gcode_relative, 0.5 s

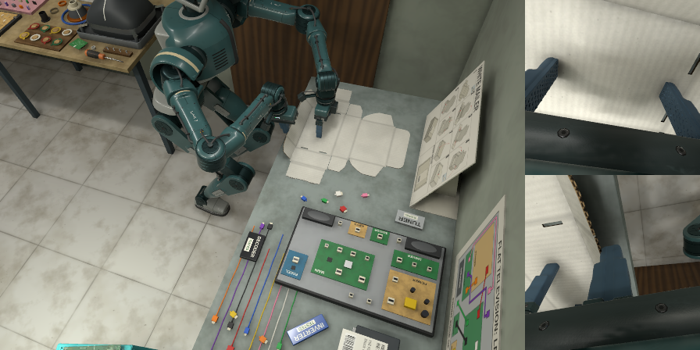R 384 -130 774, 15 16 -98, -99 2 -14, 0. L 499 -28 735, 0 0 -100, 3 100 0, 110. Base. Camera 705 -1056 1876, -25 52 -81, 94 33 -7

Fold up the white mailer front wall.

T1 G91 G1 X45.0 Y3.1 Z3.6 A6.5 B4.8 C0.8 S0.0
T2 G91 G1 X0.0 Y0.0 Z0.0 A0.0 B0.0 C0.0 S110.0
